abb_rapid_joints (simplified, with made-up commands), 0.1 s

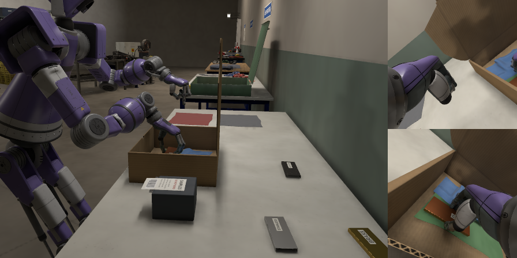R joints 53 6 -65 99 -3 -91 66, 441 75 827, 1 0 -100, 100 -1 1, 40, tips 15 18 124, 21 72 125, 4 75 125, -13 68 121. L joints 17 56 6 128 45 -61 21, 465 294 987, 25 -5 -97, -95 18 -26, 0, tips 21 -44 80, 18 -48 125, 6 -44 75, -10 -40 66. Torso joints 466. Base. Camera 640 -1192 1251, -8 96 -25, 100 9 1
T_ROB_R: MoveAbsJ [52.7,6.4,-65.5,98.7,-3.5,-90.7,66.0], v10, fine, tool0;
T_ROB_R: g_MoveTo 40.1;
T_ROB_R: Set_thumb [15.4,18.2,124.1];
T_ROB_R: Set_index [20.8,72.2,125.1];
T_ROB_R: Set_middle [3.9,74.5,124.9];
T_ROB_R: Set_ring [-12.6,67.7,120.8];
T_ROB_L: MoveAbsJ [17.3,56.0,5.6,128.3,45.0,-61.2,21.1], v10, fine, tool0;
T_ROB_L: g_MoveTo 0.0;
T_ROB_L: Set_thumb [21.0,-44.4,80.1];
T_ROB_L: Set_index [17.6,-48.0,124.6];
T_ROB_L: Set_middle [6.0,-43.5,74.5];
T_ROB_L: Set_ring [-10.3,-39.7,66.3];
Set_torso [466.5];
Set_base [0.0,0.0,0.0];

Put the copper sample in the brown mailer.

T_ROB_R: MoveAbsJ [52.6,6.6,-65.4,98.7,-3.3,-90.5,66.0], v20, fine, tool0;
T_ROB_R: g_MoveTo 41.5;
T_ROB_R: Set_thumb [15.4,16.6,124.1];
T_ROB_R: Set_index [20.8,73.6,125.1];
T_ROB_R: Set_middle [3.9,76.0,124.9];
T_ROB_R: Set_ring [-12.6,69.7,120.8];
T_ROB_L: MoveAbsJ [17.4,56.0,5.6,128.2,45.0,-61.2,21.1], v10, fine, tool0;
T_ROB_L: Set_thumb [20.9,-44.5,80.0];
T_ROB_L: Set_index [17.6,-48.1,124.9];
T_ROB_L: Set_middle [6.6,-43.5,74.8];
T_ROB_L: Set_ring [-10.3,-39.9,66.5];
Set_base [0.1,0.2,0.0];
